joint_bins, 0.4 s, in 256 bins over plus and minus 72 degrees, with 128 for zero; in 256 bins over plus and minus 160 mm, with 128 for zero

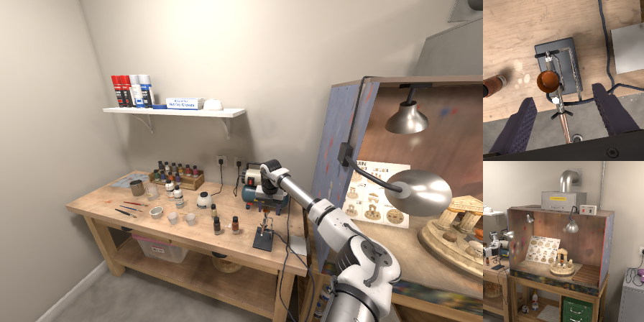R joints 52 91 -79 82 -96 95 -135, 844 -121 968, 13 -4 -99, -27 -96 1, 65. Torso joints 628. Base. Head 0 23. Camera 263 0 1456, 92 0 -39, 0 -100 0

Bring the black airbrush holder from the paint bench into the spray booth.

128 126 126 128 126 125 128 150 128 128 128 128 128 128
